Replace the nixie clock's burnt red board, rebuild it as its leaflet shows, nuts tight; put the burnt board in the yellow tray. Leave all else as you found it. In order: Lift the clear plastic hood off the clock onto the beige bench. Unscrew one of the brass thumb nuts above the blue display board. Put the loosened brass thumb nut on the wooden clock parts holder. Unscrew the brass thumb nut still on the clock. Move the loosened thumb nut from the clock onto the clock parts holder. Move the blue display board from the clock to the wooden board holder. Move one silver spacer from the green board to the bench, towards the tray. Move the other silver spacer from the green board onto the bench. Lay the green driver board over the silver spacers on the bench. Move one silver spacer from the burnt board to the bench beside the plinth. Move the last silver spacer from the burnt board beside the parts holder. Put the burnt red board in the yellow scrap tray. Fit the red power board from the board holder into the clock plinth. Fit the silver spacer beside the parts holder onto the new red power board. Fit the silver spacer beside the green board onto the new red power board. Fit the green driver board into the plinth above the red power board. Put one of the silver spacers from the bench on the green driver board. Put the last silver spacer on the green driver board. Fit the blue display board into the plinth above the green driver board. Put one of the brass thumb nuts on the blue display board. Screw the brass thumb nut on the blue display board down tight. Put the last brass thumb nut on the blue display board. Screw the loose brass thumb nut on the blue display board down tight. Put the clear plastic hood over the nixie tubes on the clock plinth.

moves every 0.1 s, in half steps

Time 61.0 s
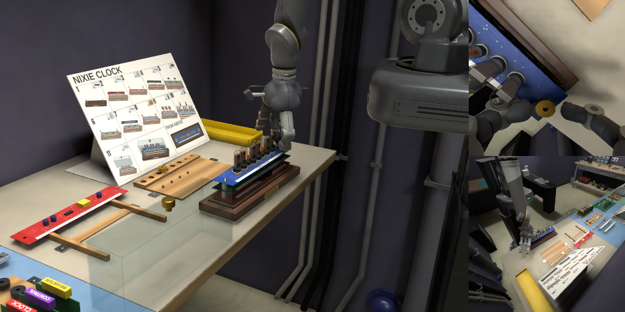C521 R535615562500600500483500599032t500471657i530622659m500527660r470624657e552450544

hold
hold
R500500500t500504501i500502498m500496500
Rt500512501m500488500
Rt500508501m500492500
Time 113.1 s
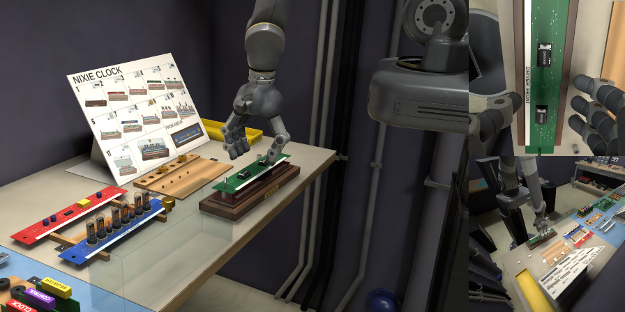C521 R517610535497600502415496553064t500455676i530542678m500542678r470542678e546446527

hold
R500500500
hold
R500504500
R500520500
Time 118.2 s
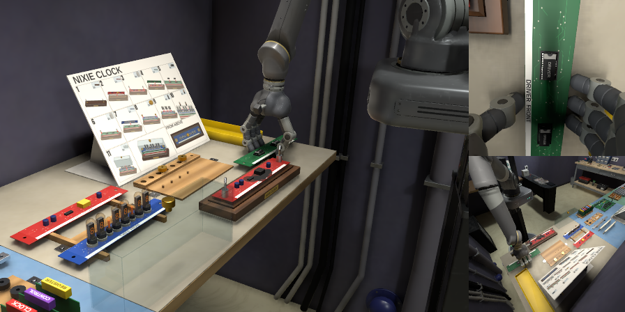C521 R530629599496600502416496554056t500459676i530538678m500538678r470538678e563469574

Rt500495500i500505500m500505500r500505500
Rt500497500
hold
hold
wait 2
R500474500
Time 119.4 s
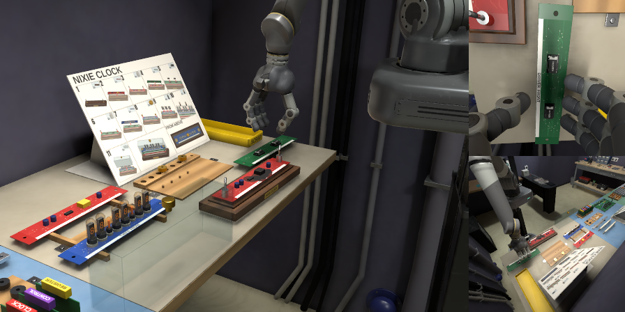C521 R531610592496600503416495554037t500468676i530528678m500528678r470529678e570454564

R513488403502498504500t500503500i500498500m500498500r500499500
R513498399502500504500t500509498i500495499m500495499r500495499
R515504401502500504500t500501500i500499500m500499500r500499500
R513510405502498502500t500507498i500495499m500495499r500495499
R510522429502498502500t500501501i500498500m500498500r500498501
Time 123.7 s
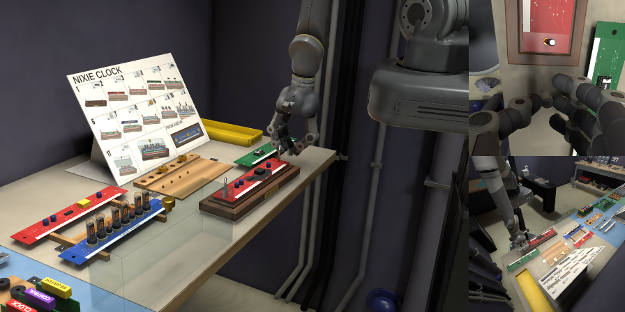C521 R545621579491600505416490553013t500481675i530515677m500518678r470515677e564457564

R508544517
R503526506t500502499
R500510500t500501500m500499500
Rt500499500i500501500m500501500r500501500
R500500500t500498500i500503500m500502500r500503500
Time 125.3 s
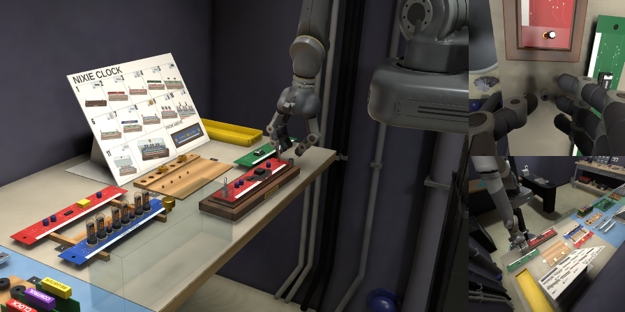C521 R544620578491599506416489553022t500476675i530522678m500522678r470522678e564454561

R449452420
R447462414
R449476414
R447492414
R445502411
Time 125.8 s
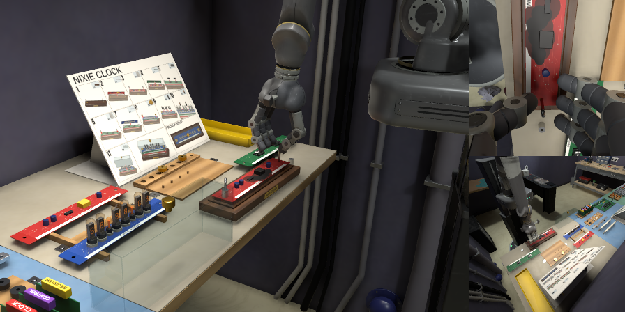C521 R530611555491599506416490553023t500476675i530522678m500522678r470522678e553446539

R444504409
R444504407
R444506407
R444506407
R446504407
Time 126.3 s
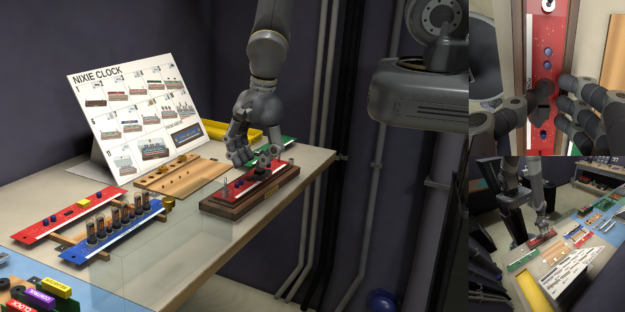C521 R514613529491599506416490553023t500476675i530522678m500522678r470522678e540448516

R446504407
R445504411
R454506426
R468504444
R483502470
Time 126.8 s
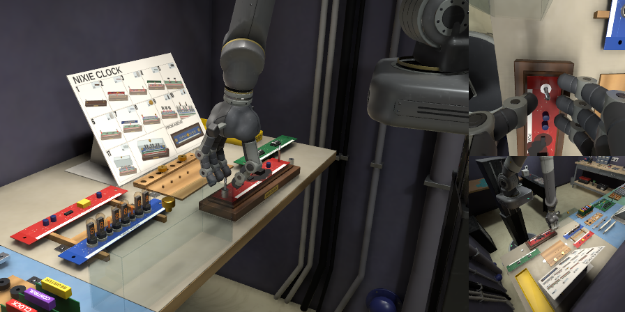C521 R501614508492599506416490553023t500476675i530522678m500522678r470522678e535451498

R495500491
hold
hold
R500514502
R500526502
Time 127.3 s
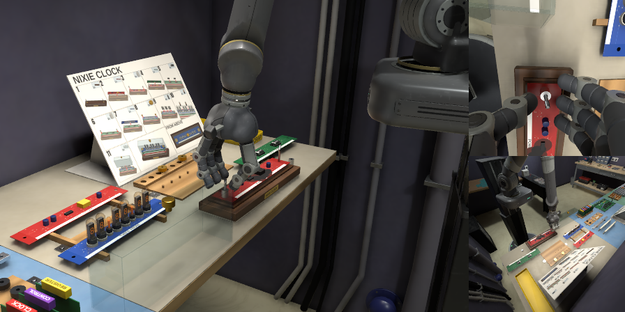C521 R500615506491599505416490553023t500476675i530522678m500522678r470522678e534452497

R500526502
R500518500
R502510500
hold
hold
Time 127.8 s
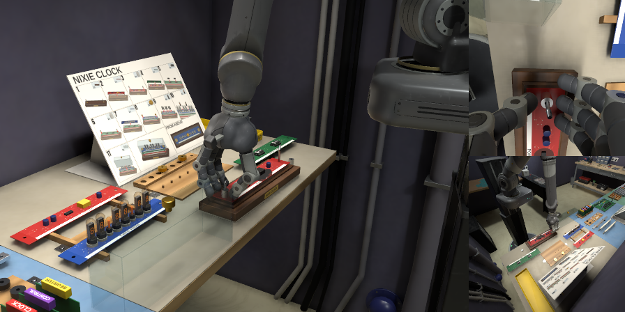C521 R500620506491599505416490553023t500476675i530522678m500522678r470522678e531455497

Rt500503500i500496500m500495500r500496500
Rt500504500i500495500r500495500
Ri500495500m500494500r500495500
Rt500504501i500495500m500496500r500495500
Rt500504501i500497500m500497500r500497500
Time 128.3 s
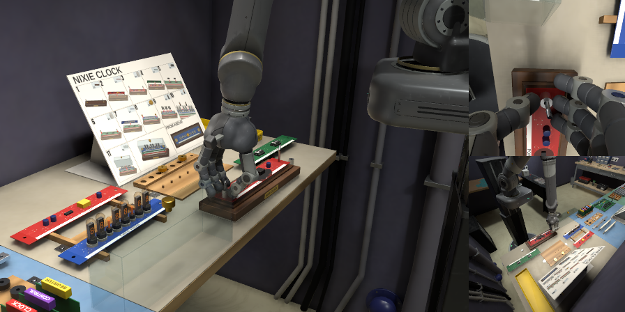C521 R500620506491599505416490553014t500479676i530516678m500517679r470516678e531455497

Rt500500499i500500499r500499500
Rt500502498i500500499m500497498r500499499
hold
Rt500504499i500498500m500496499r500498499
Rr500499500
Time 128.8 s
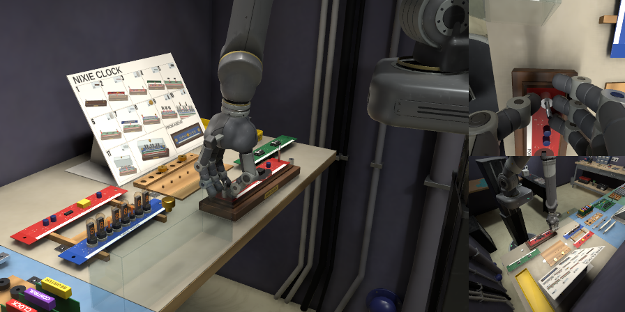C521 R500620506491599505416490553013t500481675i530515677m500517678r470514677e531455497

hold
Rt500502499
hold
R500496500
R500480500
R500462500
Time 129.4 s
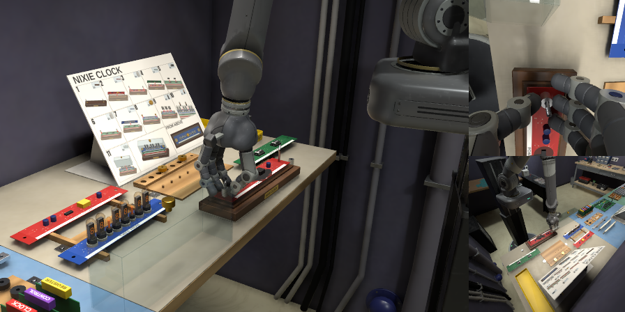C521 R500618506491599505416490553012t500481675i530514677m500517679r470513677e532454497

R500454500e538466506
R500452500e539464508
R500442502e547460507
R495440506e547462509
R473474525e512492521
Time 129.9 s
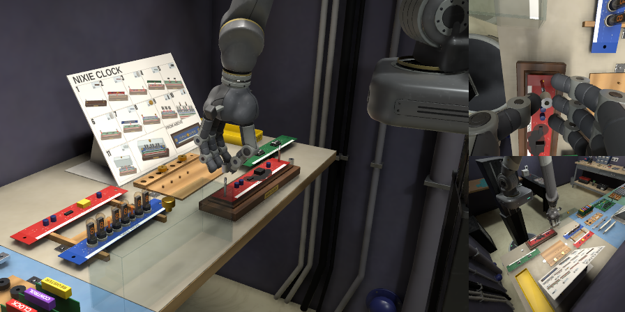C521 R500603507491599505416489553012t500481675i530514677m500517679r470513677e544443499

R448516549e468526535
R435546561e443548544
R437558561e434558547
R439562560e438562547
R439562558
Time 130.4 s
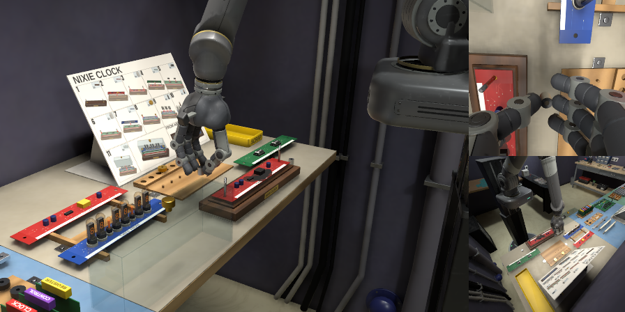C521 R484614522492600505416490553012t500481675i530514677m500517679r470513677e530456511

R451564547
R464562534
R482546518
R493528505t500502500
R500512500t500501500m500499500
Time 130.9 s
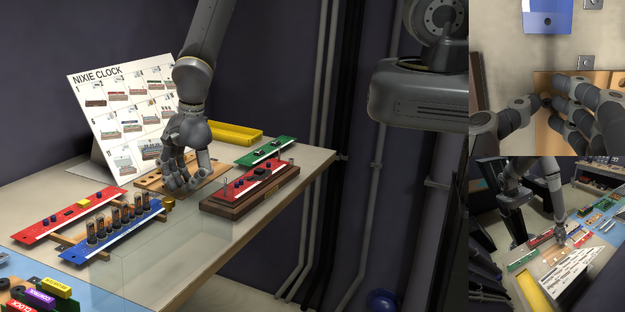C521 R475628530492600505416490553013t500480675i530514677m500516679r470513677e521469518

Rt500499500i500501500m500501500r500501500
Rt500498500i500503500m500502500r500503500
R500500500t500496500i500504500m500504500r500504500
Rt500495500i500505500m500505500r500505500
Ri500507500m500506499r500507500
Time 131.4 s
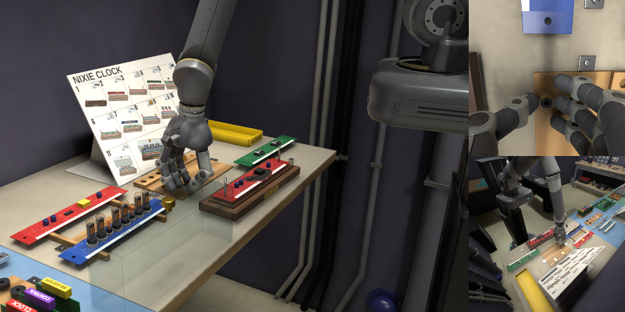C521 R475629530491599505416490553018t500478676i530517677m500520679r470516677e521470517

Rt500498500m500504499
Ri500504501r500504501
Rt500499500
R500496500m500499500
R500478500m500499500r500501500
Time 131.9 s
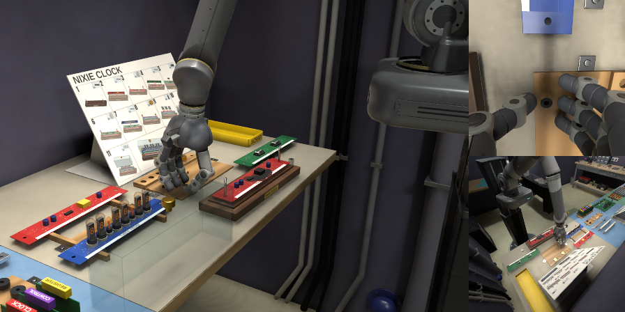C521 R475628530491599505416490553026t500475676i530523678m500524678r470523678e521469517

R500456500
R500446500
R502452500
R500472500
hold
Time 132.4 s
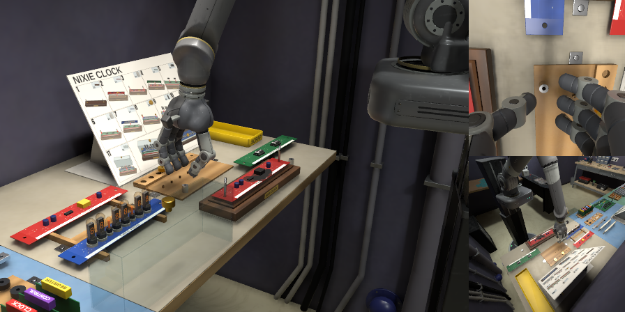C521 R475617530491599505416489553026t500474676i530523678m500523678r470524678e527461516

hold
hold
Ri500501500m500501500r500501500
Rt500490504i500514503m500510503r500514503
Rt500469507i500547504m500531506r500547504
Rt500448504i500576493m500549503r500575493
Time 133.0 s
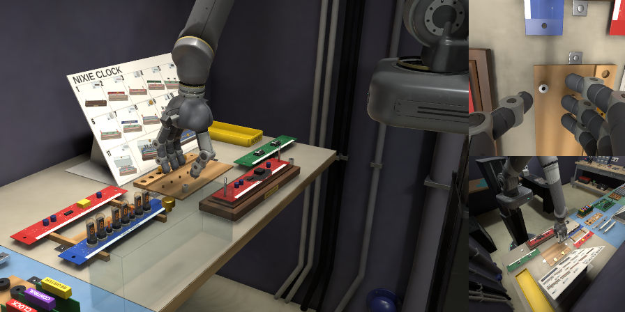C521 R475617530491599505416490553048t500464680i530541682m500536682r470541682e527461517

Rt500444497i500580478m500552497r500579478
Rt500461494i500555475m500538494r500555475
Rt500477493r500524486
Rr500511492
Rt500496498i500505496
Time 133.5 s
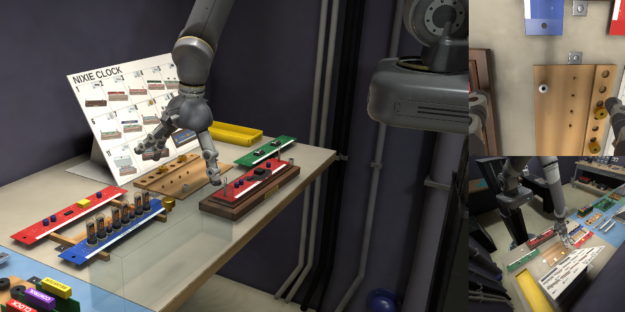C521 R475617530491599505416490553152t500410677i530620661m500589679r470621660e527461517

R504496500t500503499m500496500
R518480504t500511500m500488500
R536466506498500498500t500511500
R566472507496500496500t500510499m500490499
R587488510497500494500t500508499m500490499
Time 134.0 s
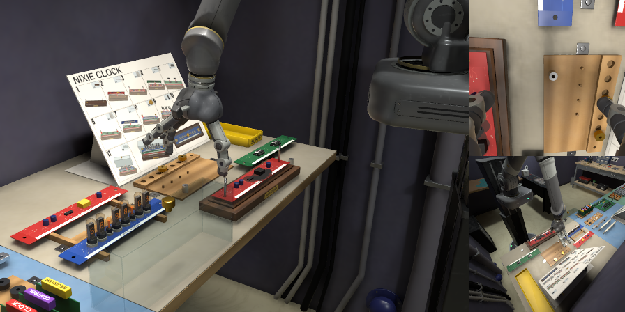C521 R483612531493600504415491553134t500420676i530625657m500577678r470624658e533455518

R595504513497500494500t500507500m500489500
R595514513497500494500t500506500m500488500
R595522513497500494500t500507500m500488500
R591524512497500494500t500507500m500488500
R574522508497500494500t500508500m500488500
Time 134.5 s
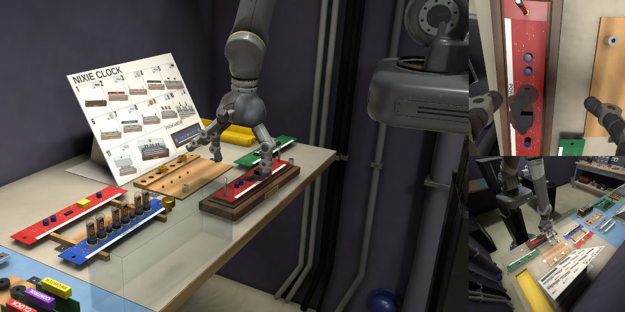C521 R510615534498600501415497553105t500430676i530625657m500559678r470624658e539452525

R552516506t500508499m500488500
R528508503498500498500t500509499m500488495
Rt500509500m500488490
Rt500510500m500494492
Rt500510500m500496492
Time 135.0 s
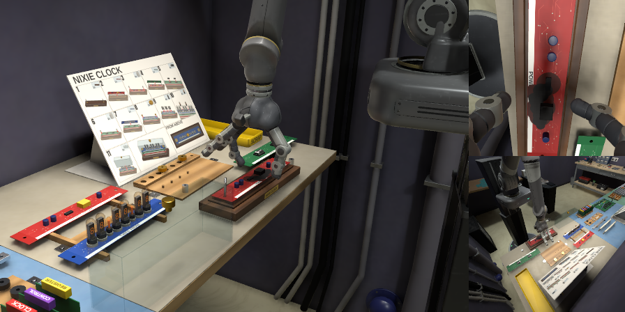C521 R517618535499600500415500553075t500442676i530625657m500540670r470624658e539452528

Rt500510499m500496493
Rt500512492m500497495
Rt500512487
Rt500509492m500498499
Rt500501502i500496503m500496499r500498502
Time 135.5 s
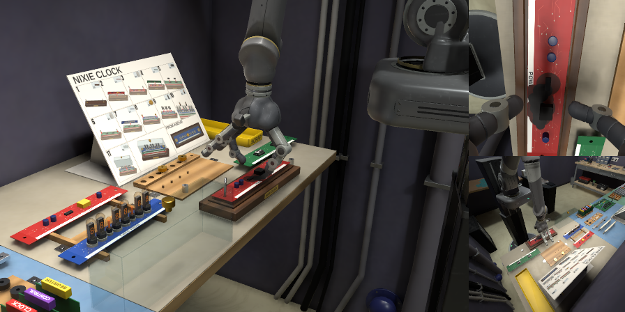C521 R517618535500600500415500553053t500460666i530625657m500536663r470624658e539452528

R500504500t500500499i500500499m500501500r500501499
R500520502t500501496i500501499m500501500
R500534502500502500500t500501498i500501500m500498499r500501499
R500534500t500499499i500501499m500501500r500502498
R500526500t500500498m500500501r500502498
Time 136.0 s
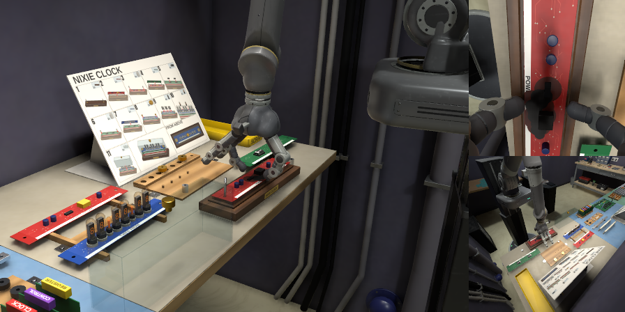C521 R517624535500600500416500554051t500460665i530624658m500534662r470622659e534457530

R500514500m500502501r500503497
hold
Rt500500498
Rt500500499m500497497r500502498
Rm500495498
Rt500503499i500499501m500497499r500502498
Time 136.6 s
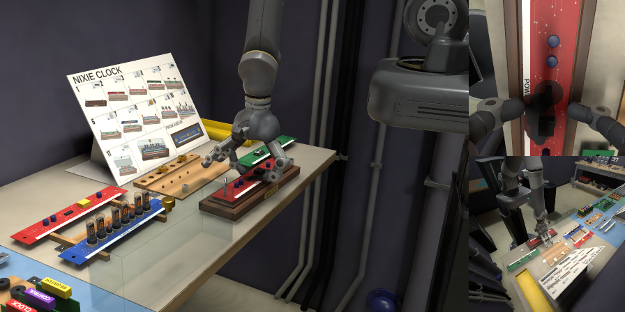C521 R517625535500600500416500554049t500461661i530624657m500533661r470622660e533459530

Rt500503497i500500501m500499499r500503497
Rt500511497m500494499
Rt500499500
Rt500499501m500497499
Rt500501500i500498502m500493497r500502498
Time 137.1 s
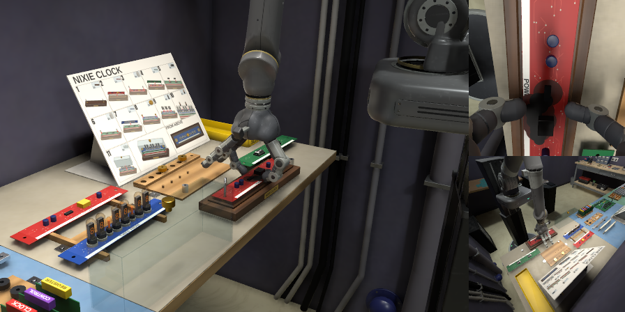C521 R517625535500600500416500554045t500463660i530625657m500531661r470621661e533459530

Rt500503499i500496504m500495497r500499500
Ri500494505r500498501
Rr500499501
Ri500496503
Ri500495503
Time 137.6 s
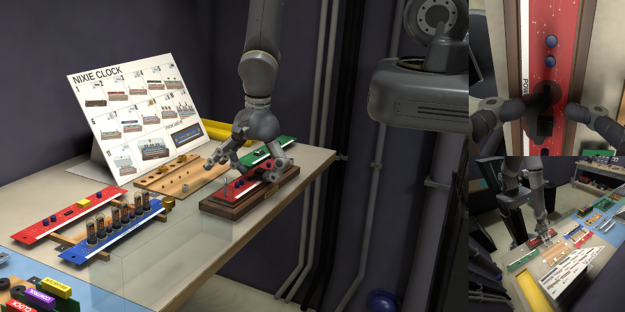C521 R517625535500600500416500554045t500463660i530618663m500531660r470616665e533459530

R500498500i500495504r500501499
R500484500i500495504
R500468500
R502460500i500499501m500496499r500498501
R502458500
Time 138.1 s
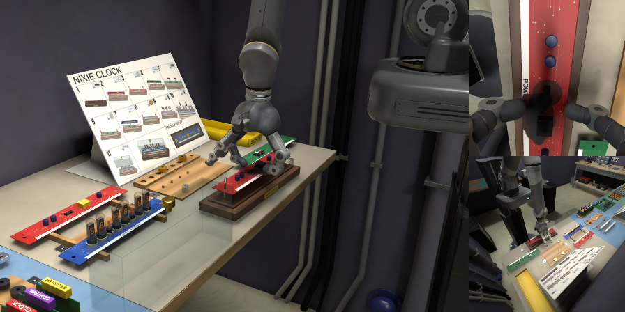C521 R517620535499600500416500554045t500463660i530612667m500531660r470616664e538454529

R500460500i500502499r500497502
R500458500t500504498i500503498r500496503
R502446502
R503438508500504498500
R514452534500516498500
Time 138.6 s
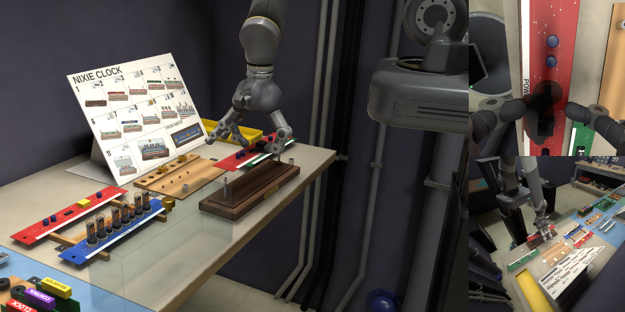C521 R518605536500600500416500555045t500463659i530615665m500532661r470611668e550443525

R525474563500528500500
R528490578498534500500
R527498580498536500500
R525500579500536500500
R525500579500534500500
